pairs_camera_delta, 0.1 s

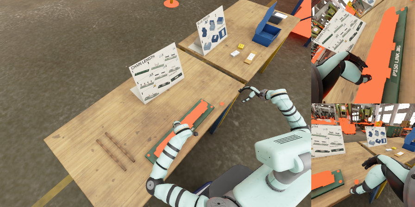R 538 -48 1104, -65 42 64, 5 -81 58, 67, tips 12 -1 104, 18 79 105, 3 79 105. L 129 167 1077, 0 59 81, 20 79 -58, 17, tips 12 -22 104, 18 -52 105, 3 -51 105. Base. Camera 1916, 0 -59 -81

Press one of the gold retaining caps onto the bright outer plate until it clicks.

R: position x=+0 y=+0 z=+0 grip=+1 thumb thumb_x=+0 thumb_y=+0 thumb_z=+0 index index_x=+0 index_y=+0 index_z=+0 middle middle_x=+0 middle_y=+0 middle_z=+0 | L: position x=+0 y=-1 z=-1 grip=-15 thumb thumb_x=+2 thumb_y=-21 thumb_z=-7 index index_x=-2 index_y=+14 index_z=-5 middle middle_x=+0 middle_y=+5 middle_z=-2 | base forward=+0 left=+0 turn_left=+0.0
